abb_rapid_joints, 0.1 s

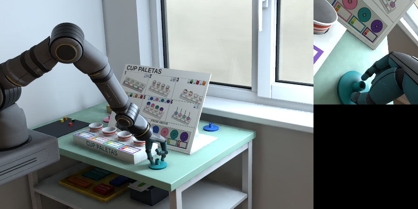R joints 66 54 32 110 24 -12 -60, 460 -240 24, 0 0 -100, 95 -31 0, 16, tips 13 20 104, 13 59 105, 6 37 62. Torso joints 569. Base. Camera -589 -1165 640, 72 63 -29, 64 -76 -6
MoveAbsJ [65.9,53.6,32.1,109.8,24.2,-12.3,-60.3], vmax, fine, tool0;
g_MoveTo 15.8;
Set_thumb [12.7,19.9,104.4];
Set_index [13.2,59.4,105.5];
Set_middle [5.6,37.1,62.1];
Set_torso [568.6];
Set_base [0.0,0.0,0.0];

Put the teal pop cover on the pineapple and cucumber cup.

MoveAbsJ [66.0,53.6,32.2,109.8,24.2,-12.4,-60.3], vmax, fine, tool0;
g_MoveTo 12.8;
Set_thumb [12.7,22.9,104.4];
Set_index [12.2,56.4,105.5];
Set_middle [5.5,37.1,61.5];
Set_base [0.0,0.1,0.0];
